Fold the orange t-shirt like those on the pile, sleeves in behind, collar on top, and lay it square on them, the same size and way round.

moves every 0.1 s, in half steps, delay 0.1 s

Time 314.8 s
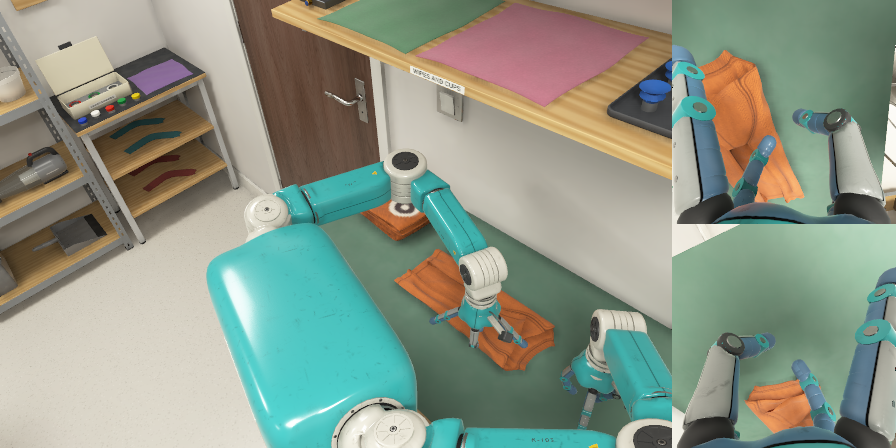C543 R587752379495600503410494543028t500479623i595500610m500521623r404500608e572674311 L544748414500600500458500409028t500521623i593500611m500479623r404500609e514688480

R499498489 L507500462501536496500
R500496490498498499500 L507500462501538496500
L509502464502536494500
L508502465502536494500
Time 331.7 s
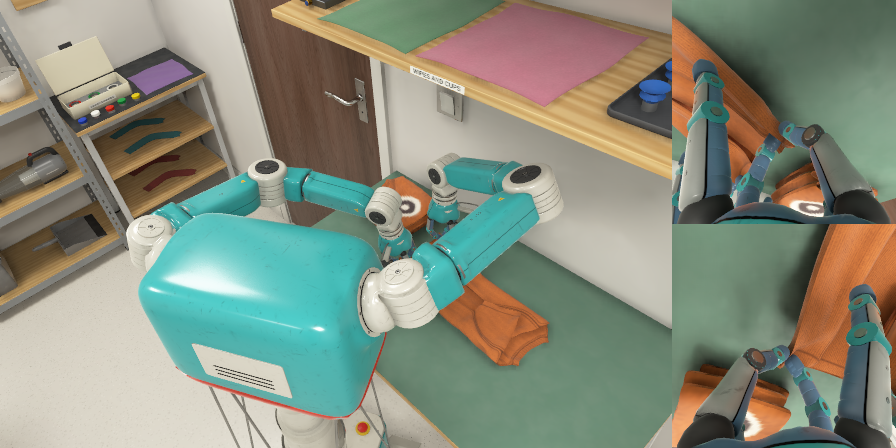C543 R538758501497600499404497472000t500498623i579500621m500510622r424500622e571677442 L509757481515599507410517460000t500502623i580500620m500489623r425500622e433699503

R501494501 L500494506500502500500
R504488507501502499500 L501490513
R504484513 L503486517500502497500
R504484516503502500500 L503486520500504497500
R504484518504502499500 L504484524500504497500
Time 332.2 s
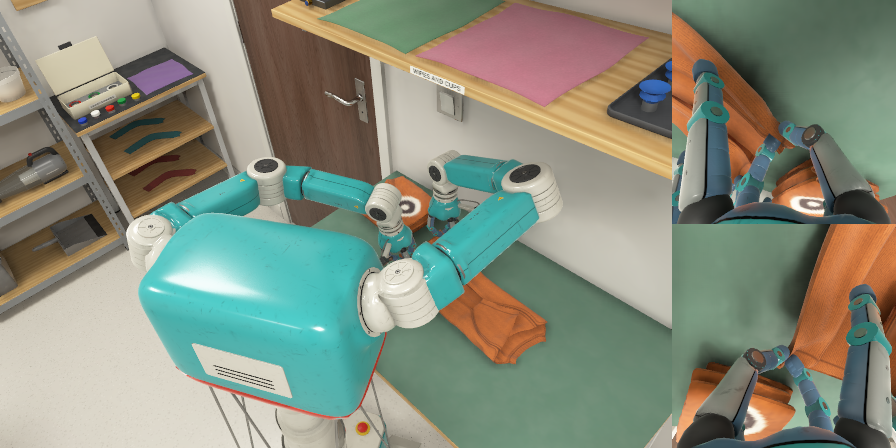C543 R538756503497600500404497473000t500498623i579500621m500510622r424500622e570677443 L509756484516598507410518461000t500502623i580500620m500489623r425500622e432698504

R507482521504502499500 L503482525501504499500
R506480523504502499500e492488508 L501480530503506497500
R504480524506502497500 L501480533501506496500
R504480527506502497500 L501482533501506496500
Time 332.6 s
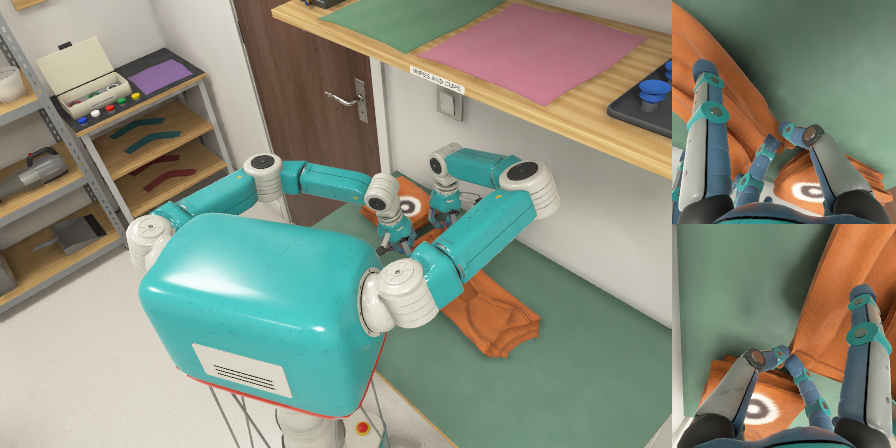C543 R540753508498600503403499474000t500498623i579500621m500510622r424500622e569675445 L510752491518598507408520465000t500502623i580500620m500489623r425500622e430696506

R504480530507504499500 L503482534
R503482531507504499500 L501482535500506497500
R500482534506502497500 L499482535501506496500
R497484537506500497500 L496484538501504496500
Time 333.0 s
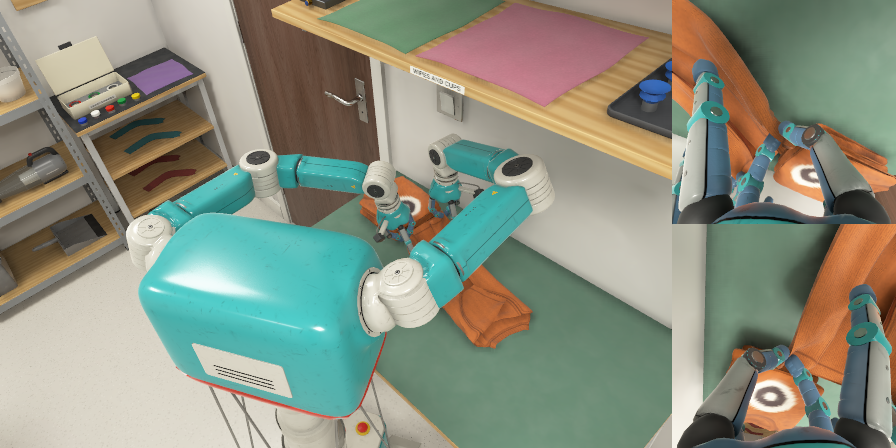C543 R541750514499600507403501477000t500498623i579500621m500510622r424500622e567675447 L511749497520598507408521468000t500502623i580500620m500489623r425500622e429695508

R496484538507500496500 L497484540501502496500
R496486538506498494500 L496486541501500496500
R494486540506498494500 L494486542503500494500
R493486544506496494500 L494486542503500494500
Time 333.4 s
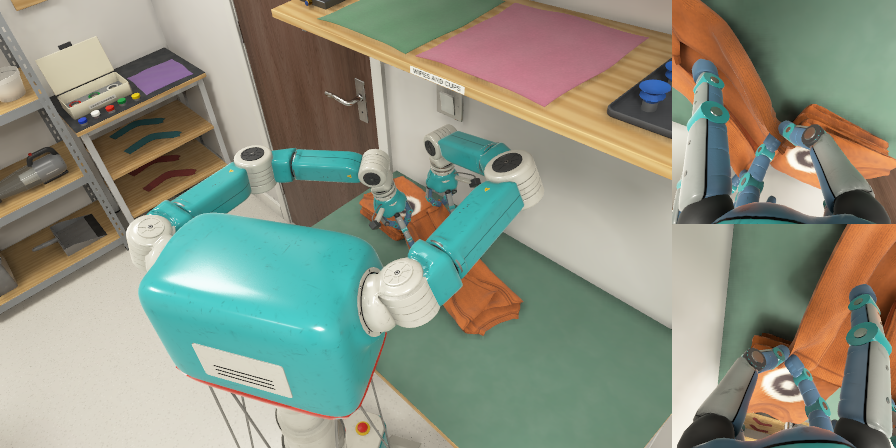C543 R540747524503599511403505476000t500498623i579500621m500510622r424500622e562675453 L510746507524597507408525470000t500502623i580500620m500489623r425500622e424693511

R490486544507496496500 L492488542503500494500
R489488542507498496500 L490490541501500496500
R487490541507498493500e469498525 L487490541501500496500
R486492537507496493500e467498527 L484494538501500496500e479512513
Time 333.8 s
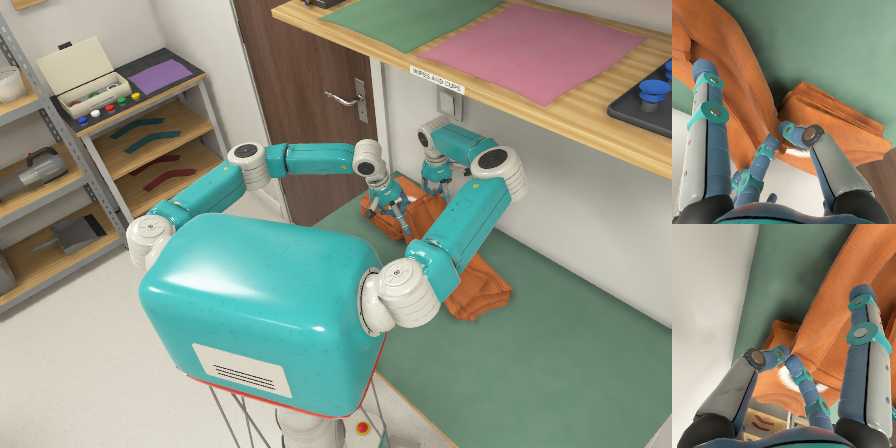C543 R539745533505599515404509475000t500498623i579500621m500510622r424500622e558676457 L508745516527596509409529471000t500502623i581500620m500489623r425500622e421693513

R483494534506496494500 L482496535503498494500e473512516
R482498533506496494500 L483498531503496494500
R482498533504496493500 L484498530501496496500
R482498533504494493500 L484500527501496496500
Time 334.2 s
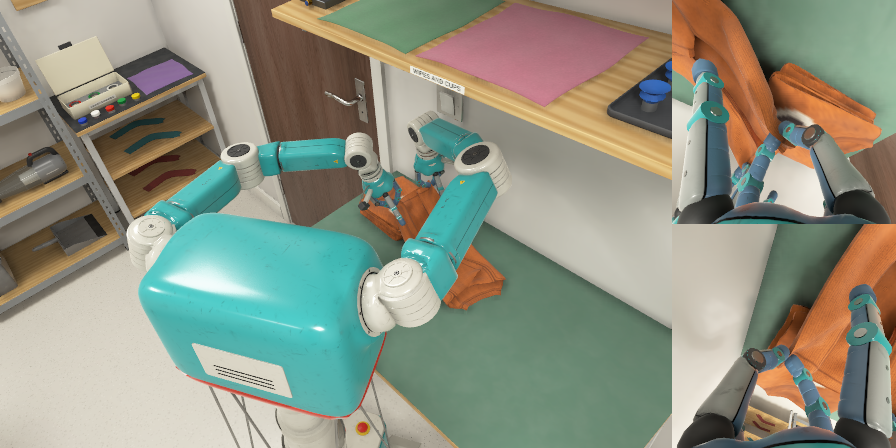C543 R535744542510598520405515472000t500498623i579500621m500510621r424500622e549677464 L505744525531594511411533469000t500502623i581500620m500489623r425500622e415695517

R480500531503494494500 L484500527501496496500
R480502528503496494500 L484500524503496497500
R482502527503496494500 L484500521503496497500
R484500524503496494500 L486502517
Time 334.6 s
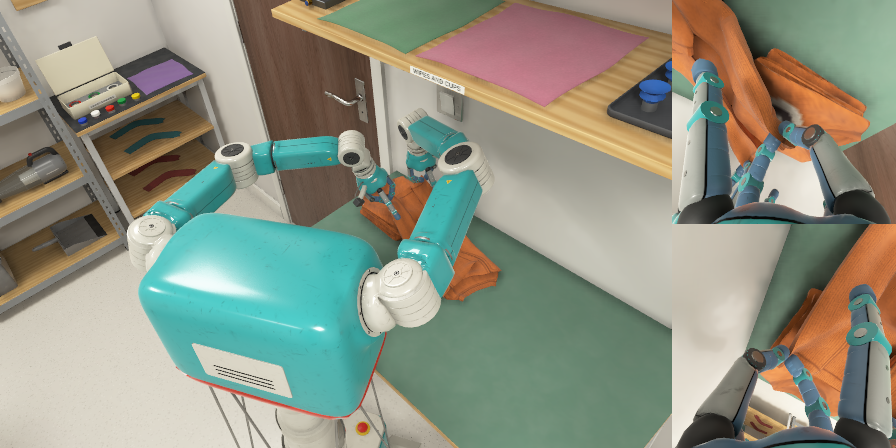C543 R531745549513597522407520469000t500498623i579500621m500510621r424500622e542680469 L502745531533593513412536467000t500502623i581500620m500489623r425500622e411695519

R484500521504498496500 L489502514500498497500
R486500517504498496500 L490502513500498497500
R489500514503498497500 L492500508500498497500
R493498507 L494498506
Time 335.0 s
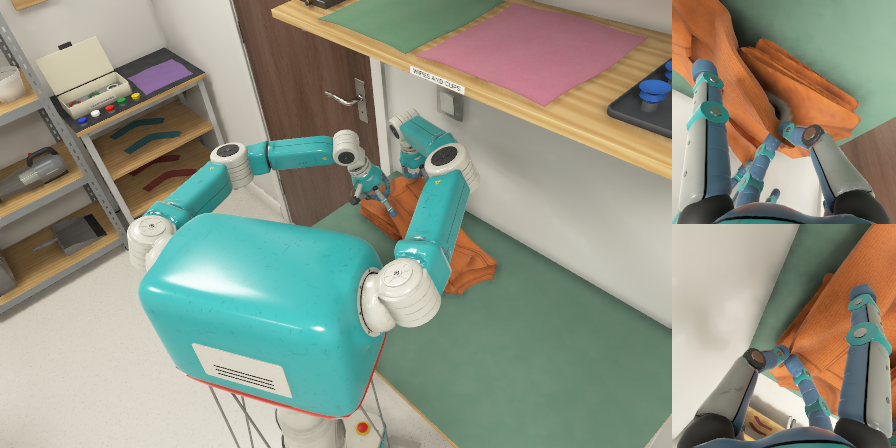C543 R528746553516596524408523467000t500498623i579500621m500510621r424500622e536682471 L499746534535593513414537466000t500502623i581500620m500489623r425500622e408696520

hold
hold
hold
hold
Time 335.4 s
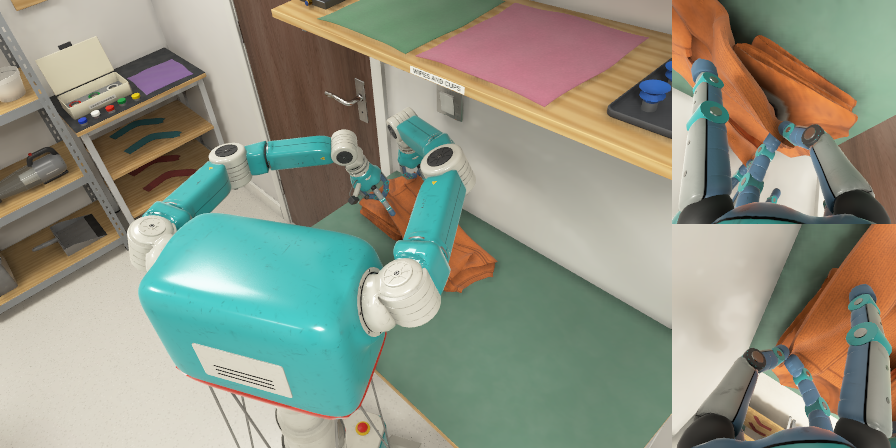C543 R528746554516596524408524467000t500498623i579500621m500510621r424500622e536682471 L499746535535593514414538466000t500502623i581500620m500489623r425500622e408696520

R497498503500500497500 L496498501
R493498507 L494498506501498499500
R489498511503498497500 L492498508
R490498513503500497500 L490498510501500499500
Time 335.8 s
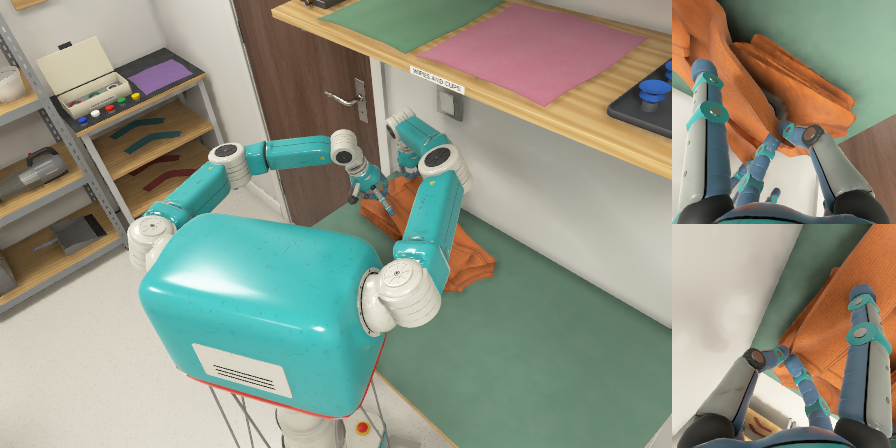C543 R527746555517595525409525467000t500498623i579500621m500510621r424500622e533683472 L498746536536592514415538465000t500502623i581500620m500489623r425500622e407696521

R487500513503500497500 L489500511503500497500
R484502516504500496500 L487500513
R484502516506500494500 L487502513500498497500
R487504516503500494500 L489504511501498496500
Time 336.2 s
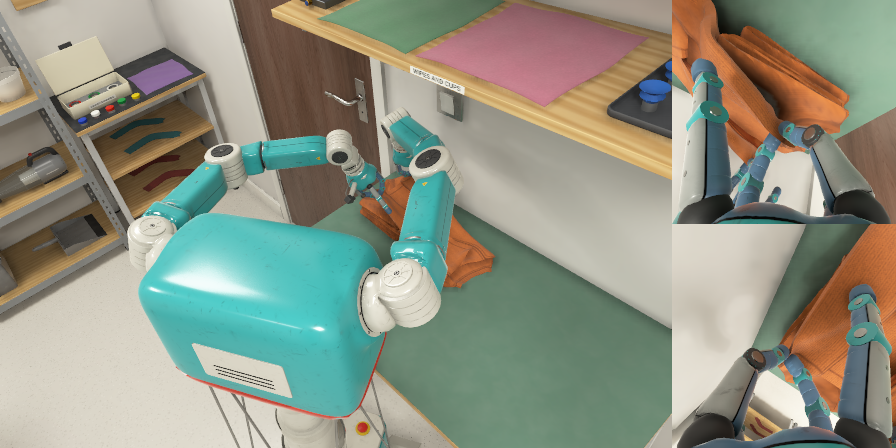C543 R524747558519594527409527468000t500498623i579500621m500510621r424500622e529684474 L496747538537592516415540465000t500502623i581500620m500489623r425500622e405697522

R489504514503500494500 L487504513
R486506514503500494500 L486506511503498497500
R489506511503500494500 L489508508501496496500
R487510510501500496500 L490510507500496497500
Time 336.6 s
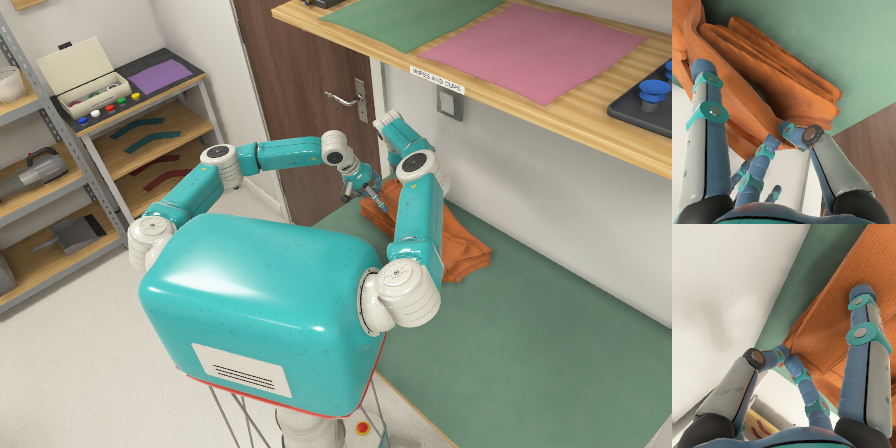C543 R522748562523593529411532468000t500498623i579500621m500510621r424500622e522687476 L494748541539591517417542465000t500502623i581500620m500489623r425500622e401698523

R489510508500498494500 L489512508501496499500
R489510506500498494500 L489514506501496499500
R490510504500500494500 L489514503500496497500
R490510501501500496500 L492514500501496496500
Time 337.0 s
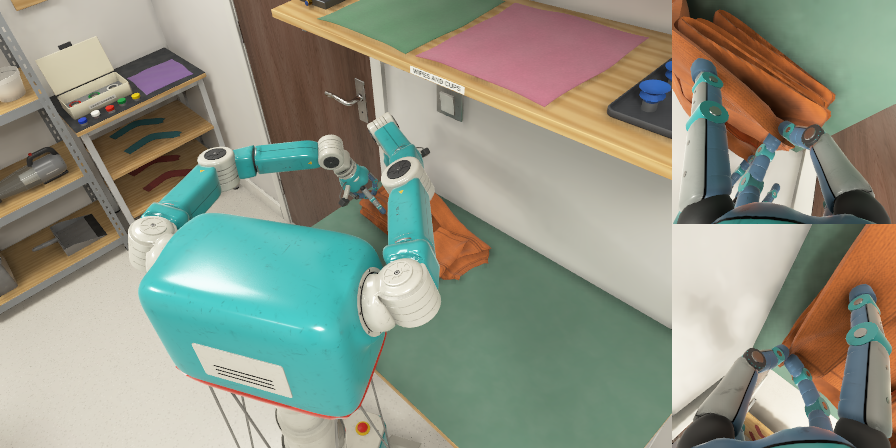C543 R520751564526592529412535468000t500498623i579500621m500510621r424500622e511693477 L491752543540590519419544462000t500502623i581500620m500489623r425500622e398701523

R490508499 L493512501
R496506499500500497500 L494508500
hold
hold
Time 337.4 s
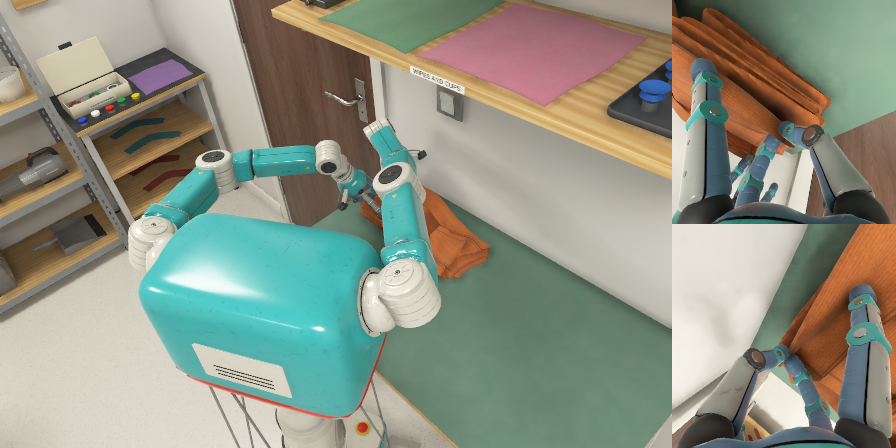C543 R518754564528591529413537467000t500498623i579500621m500510621r424500622e507696477 L490754544541589520420545461000t500502623i581500620m500489623r425500622e396702524

L500498500
hold
hold
Li504500498
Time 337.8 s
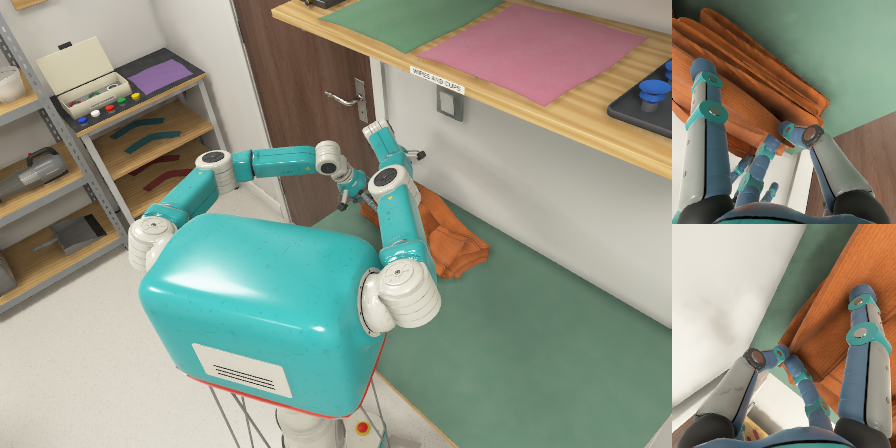C543 R518754564529591529413537467000t500498623i579500621m500510621r424500622e507696477 L490755544541589520420545461000t500502623i581500620m500489623r425500622e397702523

Rt500516488i502500499m500478486r498500499 L499496496t500485488m500526482r497500499
Rt500502495i508500495m500491494r490500494 L496496496t500499495i508500494m500512492r490500495
R499496499t500487499i513500491m500506500r483500490 L496498496t500514500i511500492m500496499r482500489
Rt500483500m500512502 L496498496t500518501m500490500r485500490
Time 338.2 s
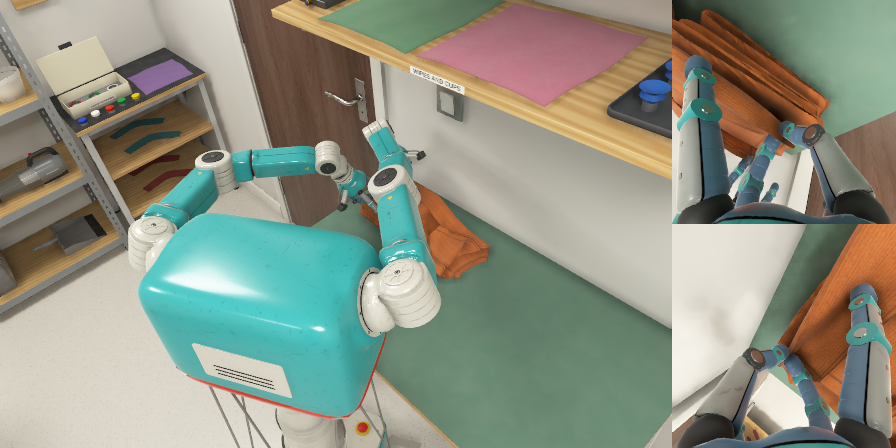C543 R518754564529591529413537467000t500496622i583500619m500509621r420500619e507696477 L490754543541589520420546461001t500504622i586500617m500490622r420500620e396702524

R500494500t500482501i510500493m500515503r489500492 L496496496t500518501i508500494m500487501r489500492
Rt500490501i507500494m500510503r493500494 L494496494t500510501i505500496m500490502r493500494
Rt500497500m500504501r497500497 Lt500503500m500496501
R500496497t500501500r498500498 L496496496
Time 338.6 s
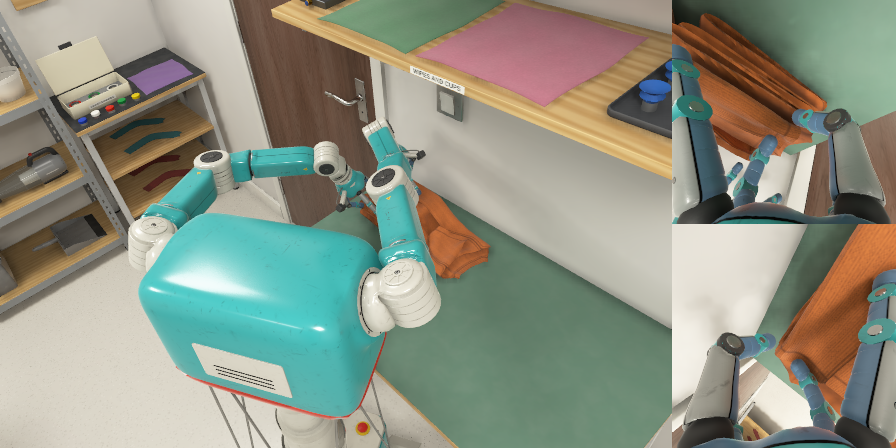C543 R518753564528591529413537468029t500478623i594500610m500521623r407500611e506696477 L489755543541589520420546461029t500522623i595500610m500479623r406500610e395702524

R500492497r497500497 L497494497t500499500
R500488497 L497490497
R501484499r497500497 L497486497
R501484499 L496484496
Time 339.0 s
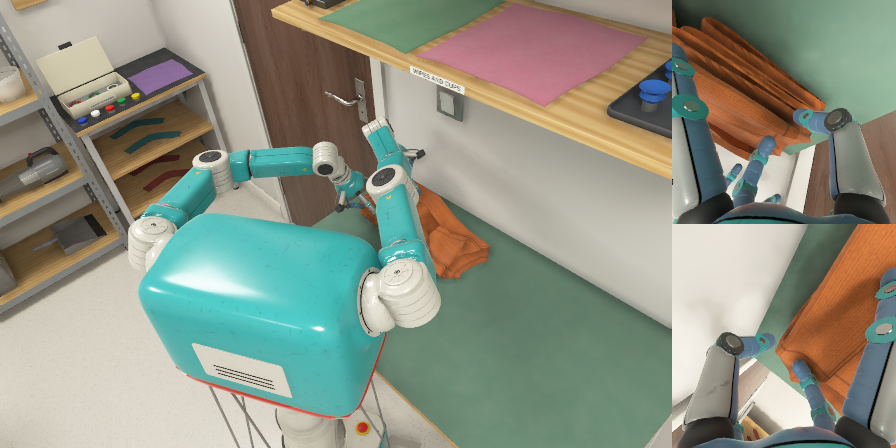C543 R518752564529591529413537467028t500479623i596500608m500521623r408500612e507695477 L488754542541589520420546461029t500521623i596500608m500479623r404500608e394701524

R500482497r497500497 L496482496
R501482496r494500495 L497482494
R503480494 L499480493
R501480493 L497480492500498500500
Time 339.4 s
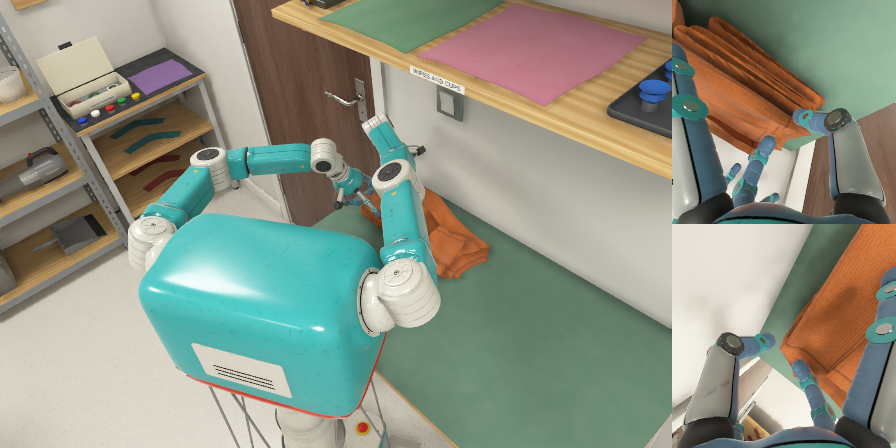C543 R518749564529591529413537468028t500479623i596500608m500521623r407500611e512691477 L488750542541589520420546461029t500521623i596500608m500479623r404500608e394700525

R501480493499498501500r498500498 L497480492499494501500
R504482493496498504500 L499480490499488504500
R504482490494496506500 L504478484497480506500
R504482484492494506500 L510478479496472507500
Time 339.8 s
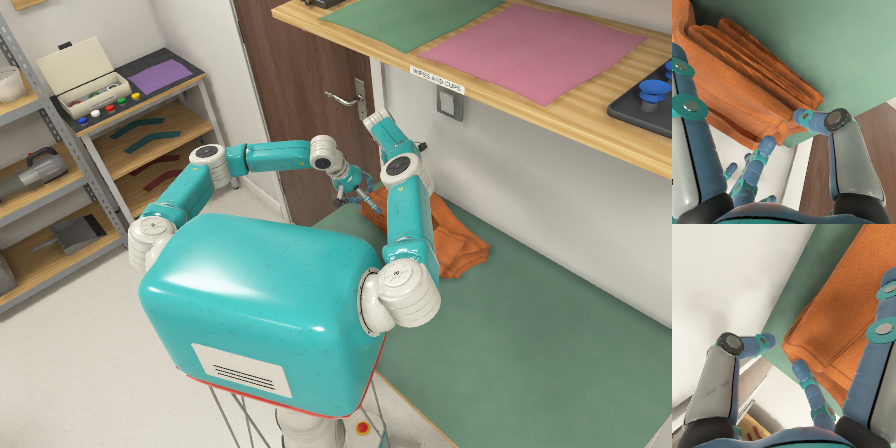C543 R519746563527592527413535466028t500479623i596500608m500521623r405500610e516688477 L487747540538590522422544455029t500521623i596500608m500479623r404500608e396697525

R506482480490492507500r498500498 L514478472494466506500
R507484476489492508500 L516480467494464506500
R506486475490492510500 L517484466494466508500
R506490475489494508500 L518488465494466508500
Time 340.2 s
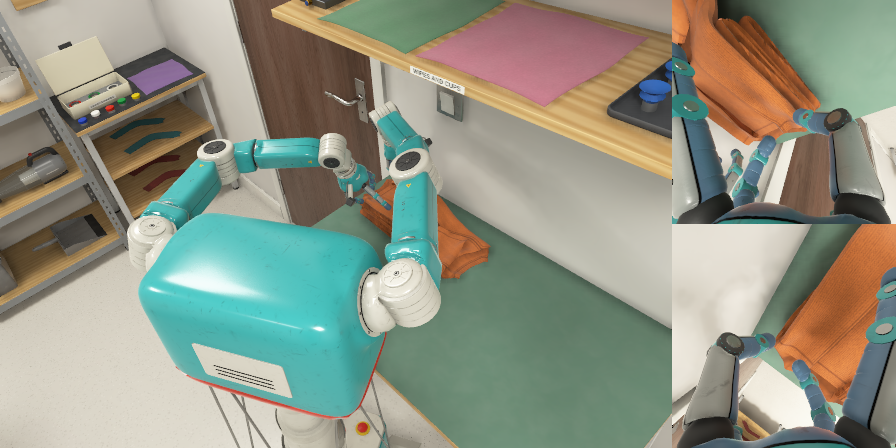C543 R520743559520596522413528458028t500479623i596500608m500521623r406500610e523685476 L490743534528592526434538435029t500521623i596500608m500479623r404500608e405693522

R506494475490494507500 L518492465493464507500
R504496473492492506500e528484494 L517496466490464504500
R504498473492492506500e527486493 L517498469490464504500e541508479
R503498475492494506500 L516498467492464503500
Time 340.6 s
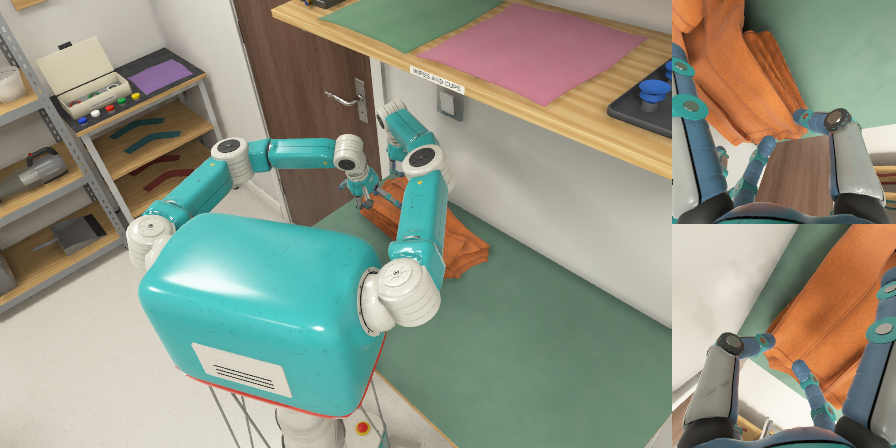C543 R521742554514598516415520452028t500479623i596500608m500521623r406500610e528682474 L494742527516595526452531418029t500521623i596500608m500479623r404500608e414692518

R503502475490494504500 L516502467492466503500
R506496477493494504500 L517498472492468503500
R503502475493494504500 L514502469493470504500
R503504477493494504500 L514502472494472503500
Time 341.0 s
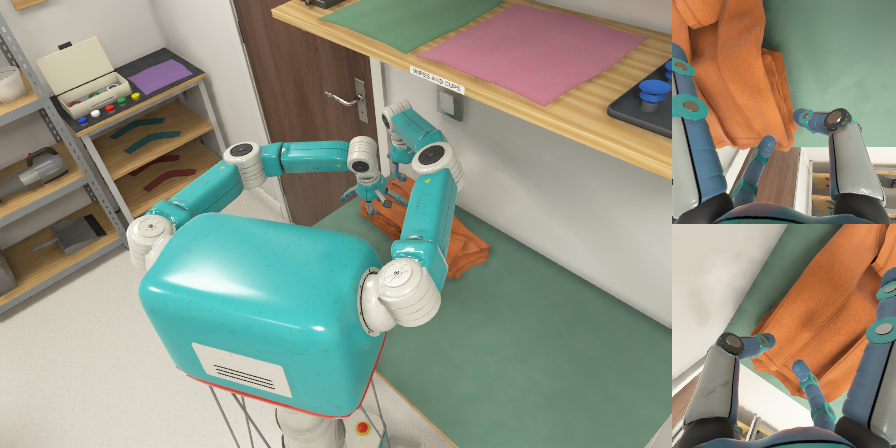C543 R522743548510599511416514447028t500479623i596500608m500521623r406500610e534681472 L497743520508597522474524406029t500521623i596500608m500479623r404500608e422693513

R501504482494496503500 L513502476493476501500
R501502482494496503500 L511502477493478501500
R501502484494496503500 L508502480496482501500
R500502486 L508502483499486501500
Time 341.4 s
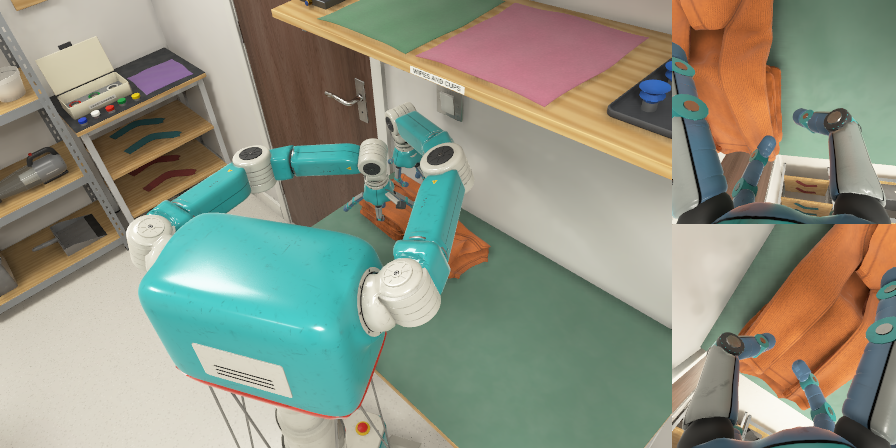C543 R523744545508599507418511444028t500479623i596500608m500521623r406500610e536681471 L500744516503598519489519402029t500521623i596500608m500479623r404500608e426694510

R500500492 L503500492499492501500
hold
hold
hold
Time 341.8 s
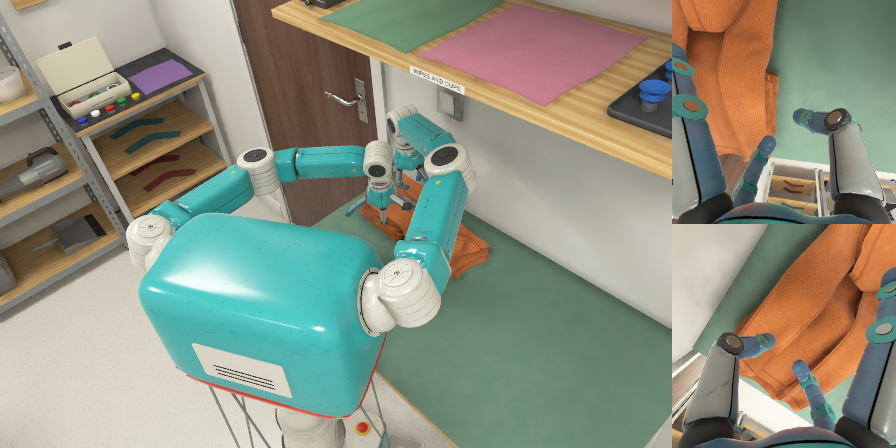C543 R523744543507600506418509443028t500479623i596500608m500521623r406500610e537681471 L501745514500598518495518402029t500521623i596500608m500479623r404500608e428694508

L500498497
hold
B500500492
B500500477
R501496496 B500500459
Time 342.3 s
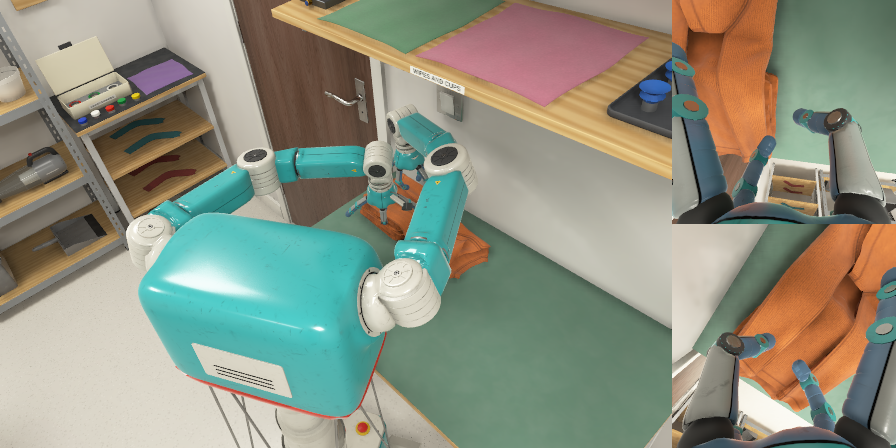C543 R524745542507600505417509444028t500479623i596500608m500521623r406500610e539681468 L502745513501598518494518402029t500521623i596500608m500479623r404500608e430694509

L501496496 B500498447
R503498497 B500496438
R501500498499500502500 L503498500 B500494434
R501498498 B500492434
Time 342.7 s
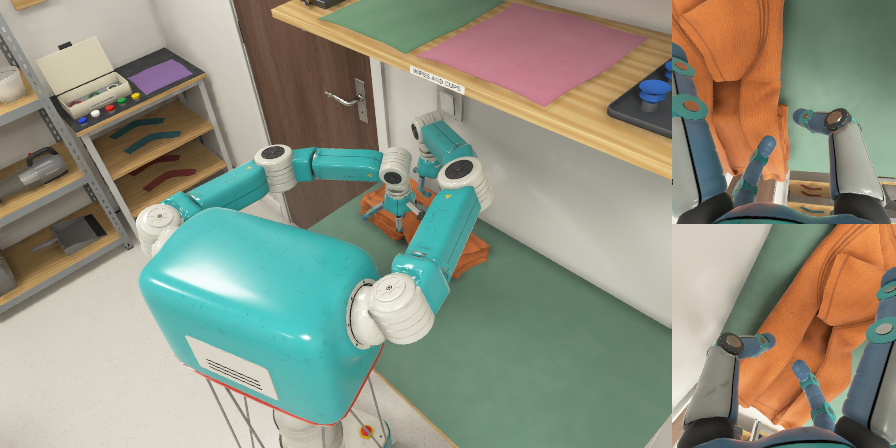C543 R540744529508600505411509456028t500479623i596500608m500521623r406500610e544681456 L514745504503598517480518404029t500521623i596500608m500479623r404500608e441694509

B500489440
B500486451
B499484465
L497498501 B498482483
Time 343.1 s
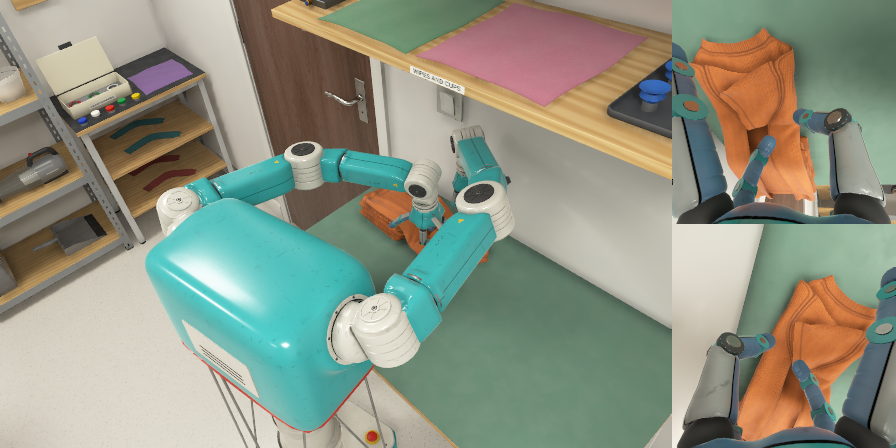C543 R561744508508600502403508476028t500479623i596500608m500521623r406500610e549682435 L530745488507598516460518410029t500521623i596500608m500479623r404500608e460694509

R495496502
hold
hold
hold
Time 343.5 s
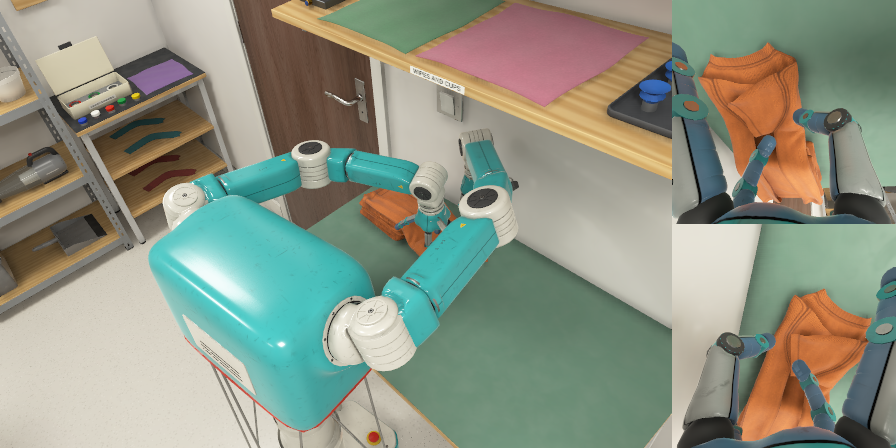C543 R562744507508600502403508477028t500479623i596500608m500521623r406500610e549682434 L530745488507598516459518410029t500521623i596500608m500479623r404500608e461694509

hold
hold
R499504497 L499504497 B500500500
R502512496 L500512496
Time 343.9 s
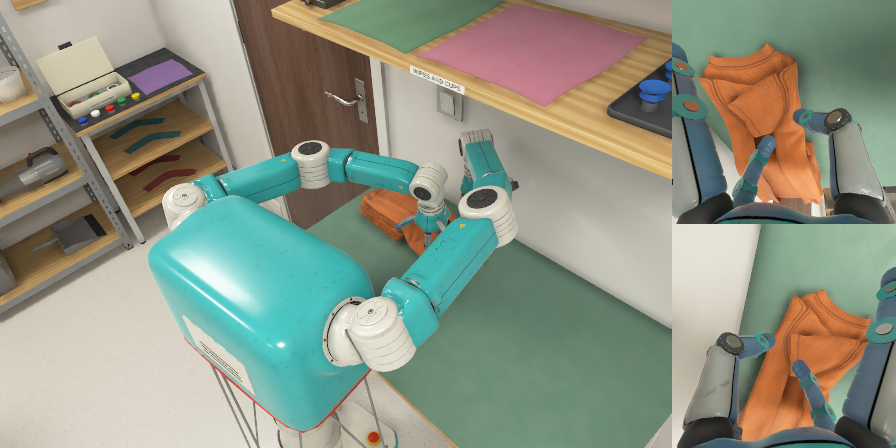C543 R562744507508600502403508477028t500479623i596500608m500521623r406500610e549682435 L530745488507598516459518410029t500521623i596500608m500479623r404500608e461694509

R504520495499500502500 L502520496500502500500
R501518487 L500520491500502500500
R503522488500502500500 L500522489498504499500
R506530492499502502500 L503530493
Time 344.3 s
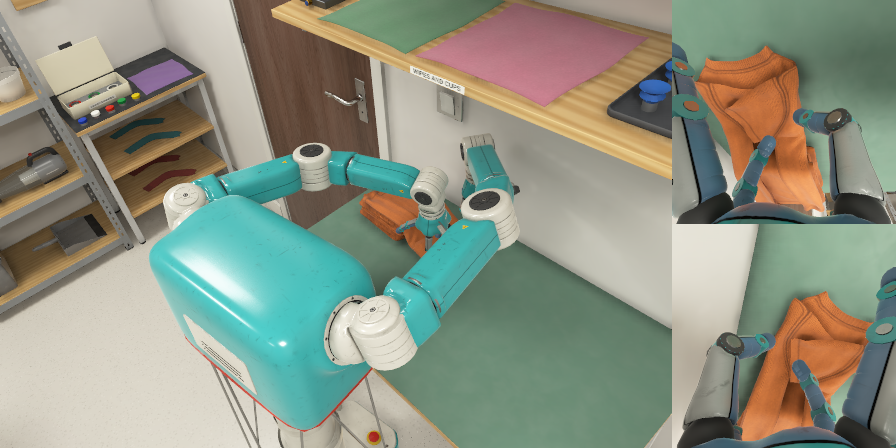C543 R562749506507600502403508477028t500479623i596500608m500521623r406500610e550685434 L531749487507598516459517411029t500521623i596500608m500479623r404500608e461697508

R507534494 L503534493497502501500
R506532492501502503500 L502532490499502502500
R502532490 L500532491500504500500
R502532494499500502500 L501532494498502499500
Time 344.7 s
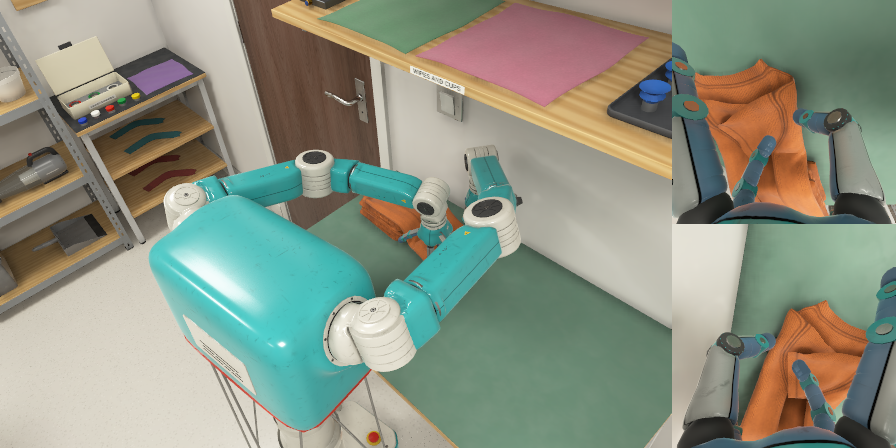C543 R564757504505600502402506479028t500479623i596500608m500521623r406500610e550689433 L532757485506599515456516411029t500521623i596500608m500479623r404500608e462701506

R504534495 L502532496498502499500
R503530493 L501530494
R502526490499502502500 L500526491499502502500
R503524493 L501524492497502501500
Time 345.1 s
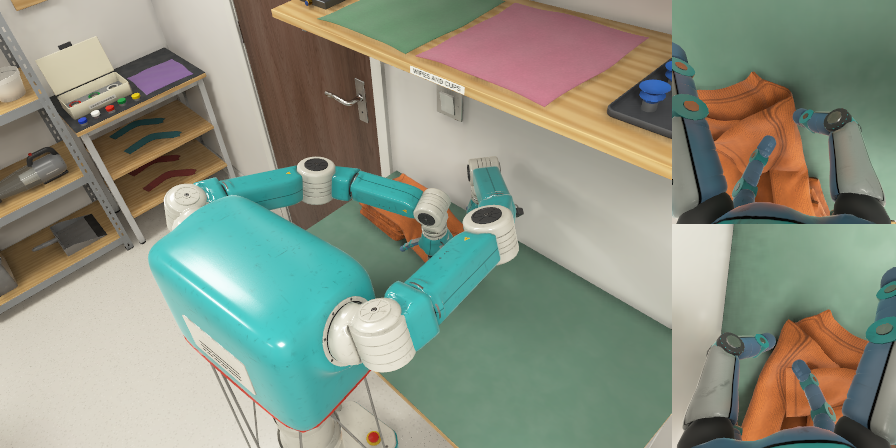C543 R565764503504600501402505479028t500479623i596500608m500521623r406500610e550694433 L532764484507599514455515412029t500521623i596500608m500479623r404500608e462705504

R503518497 L502518494498502499500
R502514496 L499514497
R500506496 L499506497
hold
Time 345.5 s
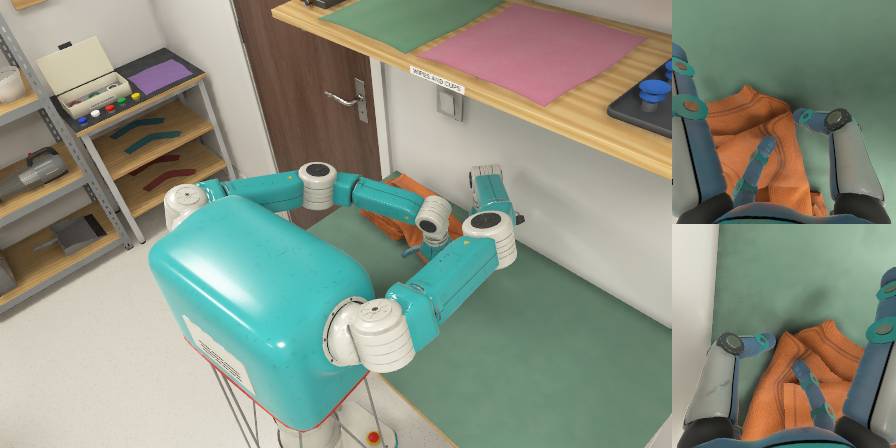C543 R565769502504600501402504479028t500479623i596500608m500521623r406500610e550696433 L532769483507599512454514412029t500521623i596500608m500479623r404500608e462706503

hold
hold
hold
R498500499 L498500499
